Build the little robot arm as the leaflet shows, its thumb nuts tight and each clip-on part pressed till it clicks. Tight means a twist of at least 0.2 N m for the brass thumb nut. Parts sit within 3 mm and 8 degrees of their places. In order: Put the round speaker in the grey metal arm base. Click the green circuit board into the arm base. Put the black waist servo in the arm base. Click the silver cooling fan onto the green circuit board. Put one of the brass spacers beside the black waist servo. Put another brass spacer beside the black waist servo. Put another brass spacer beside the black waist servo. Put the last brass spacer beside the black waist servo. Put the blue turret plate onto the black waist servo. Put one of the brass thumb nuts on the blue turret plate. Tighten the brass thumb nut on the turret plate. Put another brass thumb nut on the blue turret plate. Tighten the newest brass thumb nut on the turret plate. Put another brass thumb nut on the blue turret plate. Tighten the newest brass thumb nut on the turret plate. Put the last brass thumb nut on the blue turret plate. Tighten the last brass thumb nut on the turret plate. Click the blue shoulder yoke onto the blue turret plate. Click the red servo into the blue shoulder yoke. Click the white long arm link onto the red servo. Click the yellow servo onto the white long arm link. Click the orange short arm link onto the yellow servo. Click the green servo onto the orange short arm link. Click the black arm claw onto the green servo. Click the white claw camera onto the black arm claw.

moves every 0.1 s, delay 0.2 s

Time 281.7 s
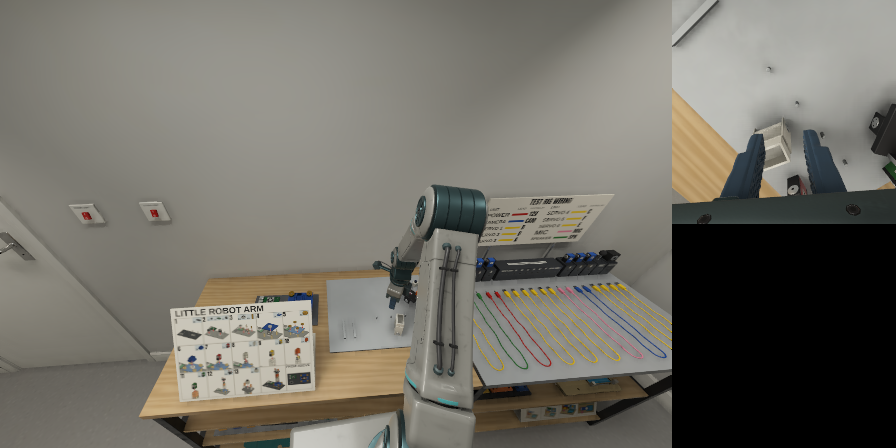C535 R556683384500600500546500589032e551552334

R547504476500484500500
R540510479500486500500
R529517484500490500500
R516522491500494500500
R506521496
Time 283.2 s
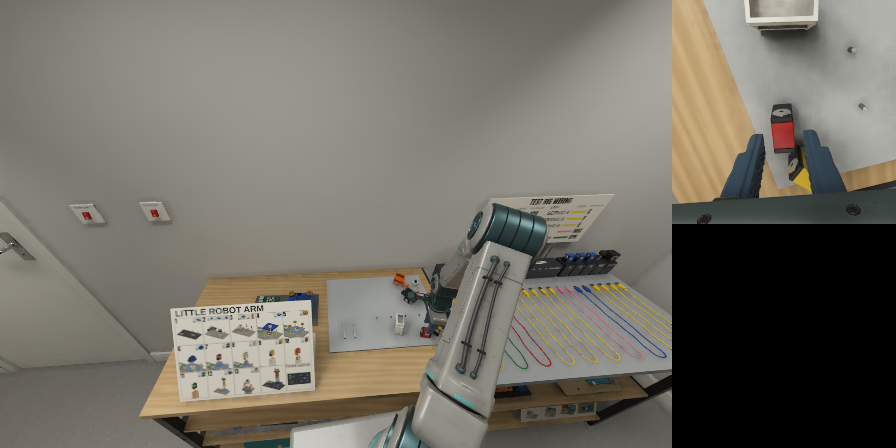C535 R585699370500600500514500599032e575560331

R500513500
R500506500
hold
R500500500
R500499500500500500468
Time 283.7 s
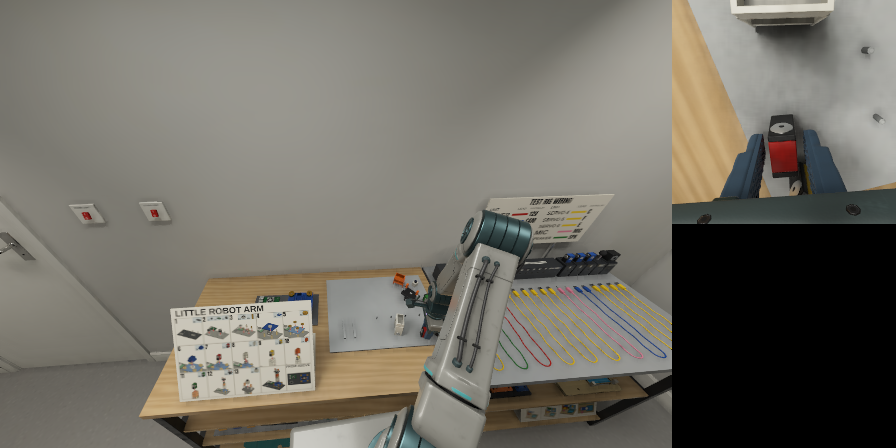C535 R585706370501600501514499599032e576567336

hold
R500500500
hold
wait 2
R500490500
R499478500e494484491
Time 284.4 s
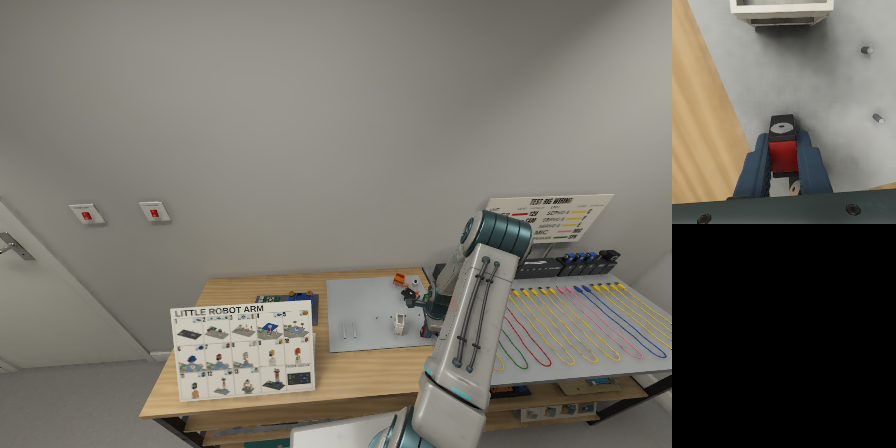C535 R585706370501600501514499599019e576567336

R496464501500501500500e489473484
R491456501499503500500e484468480
R481452505499507500500e476466480
R469454507500510500500e468469484
R456465510500514500500
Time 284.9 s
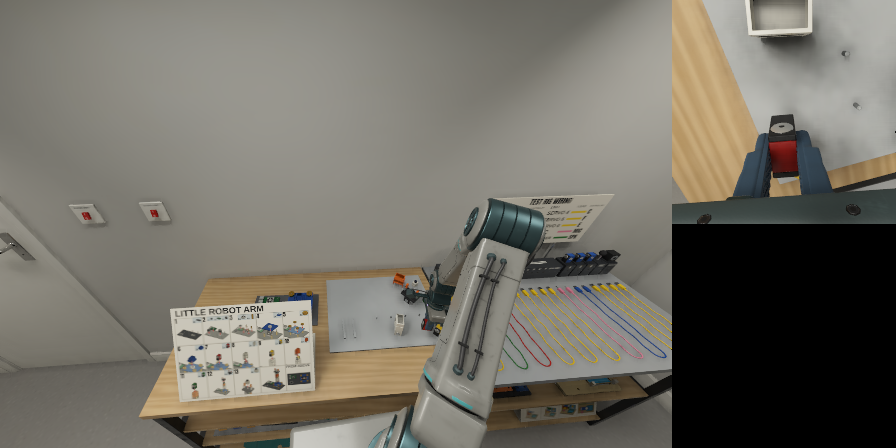C535 R583691371501600501517499599019e572557330

R448477512500516500500
R444487513499518500500
R443492514499518500500
R442494513500519500500
R442495514501519500500
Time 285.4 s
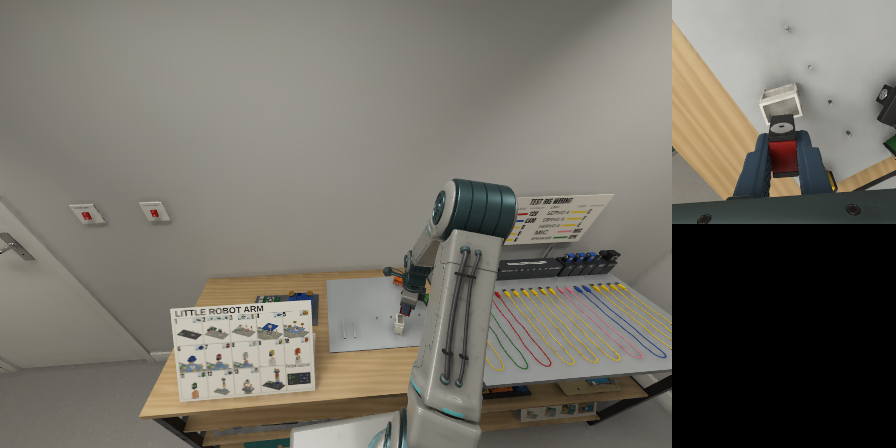C535 R558678376501600500542500591019e553546327

R442495514500519501500
R441495514500518501500
R442495513500518500500
R442495513500519500500
R442495513500519500500
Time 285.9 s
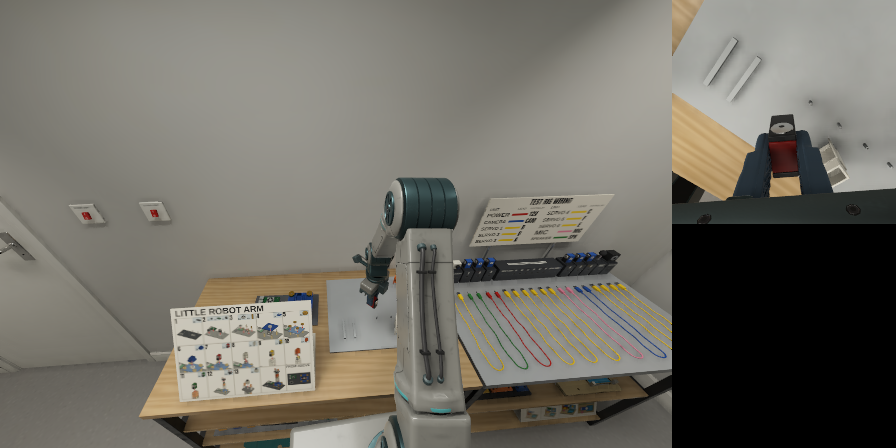C535 R529675382500600500569500572019e533546329

R442495514500519500500
R442495514501519500500
R441495514501519500500
R442495513500518500500
R442495514500518500500
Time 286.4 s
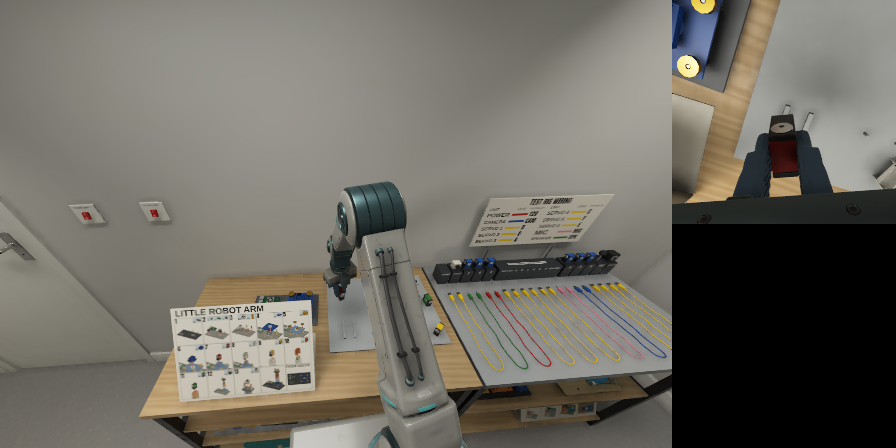C535 R499673388500600500589500545019e514549330

R442495514500519500500
R443498513501519501500
R450507511501516501500
R460517509501513500500
R475525507500508500500
